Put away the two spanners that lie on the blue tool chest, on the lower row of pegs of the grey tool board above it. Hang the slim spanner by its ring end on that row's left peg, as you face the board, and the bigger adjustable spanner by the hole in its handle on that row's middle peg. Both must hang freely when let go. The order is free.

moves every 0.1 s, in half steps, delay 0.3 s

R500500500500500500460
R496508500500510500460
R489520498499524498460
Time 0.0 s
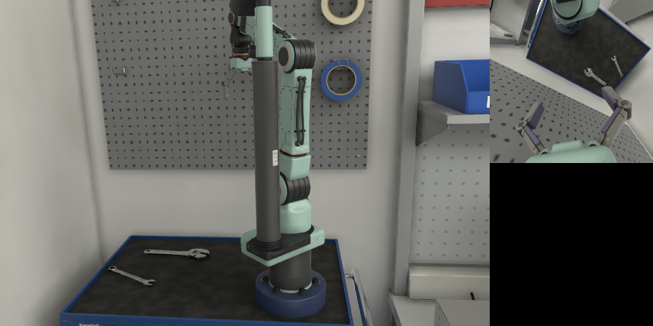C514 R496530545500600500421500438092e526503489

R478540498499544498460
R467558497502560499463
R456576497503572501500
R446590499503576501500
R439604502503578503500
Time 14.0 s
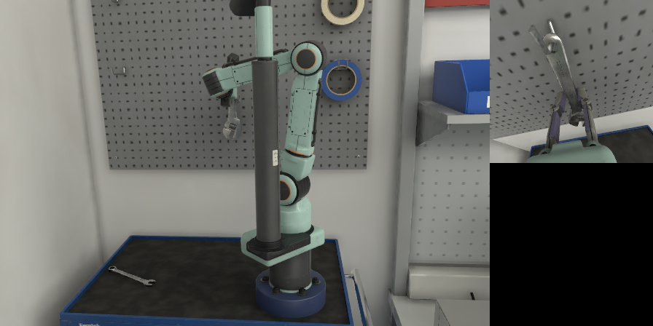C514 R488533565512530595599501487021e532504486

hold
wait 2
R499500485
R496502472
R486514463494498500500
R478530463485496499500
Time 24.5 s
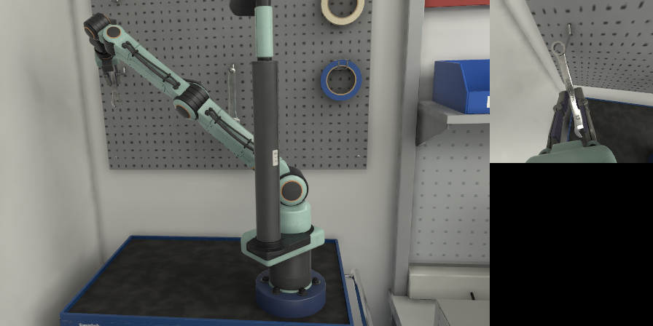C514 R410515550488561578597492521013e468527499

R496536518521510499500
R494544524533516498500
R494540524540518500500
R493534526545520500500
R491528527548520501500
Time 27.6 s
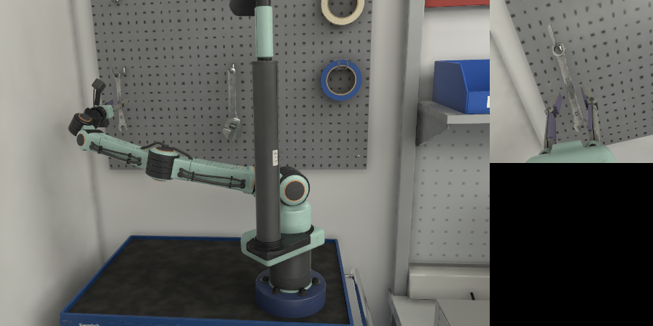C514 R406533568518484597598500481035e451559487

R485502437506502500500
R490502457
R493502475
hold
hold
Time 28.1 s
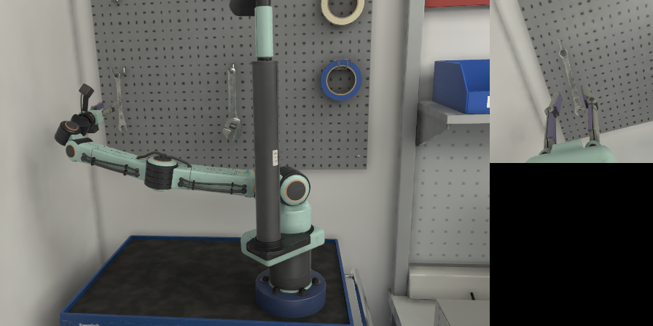C514 R403533555519480596598501480035e451563481

hold
hold
hold
hold
hold
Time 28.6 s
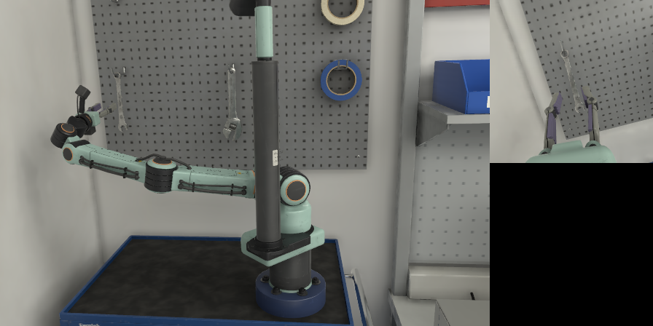C514 R402534553520480596598501480035e451564481

hold
hold
hold
hold
hold
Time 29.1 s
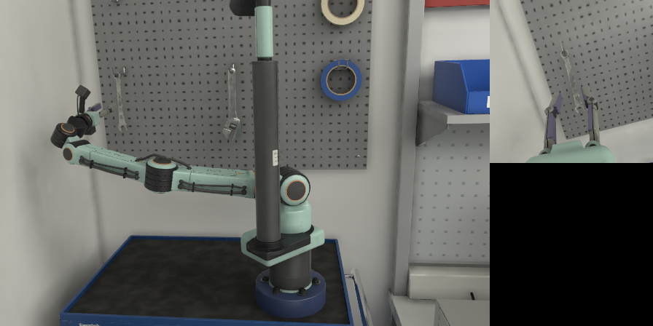C514 R402534553520480596598501480035e451564481

done
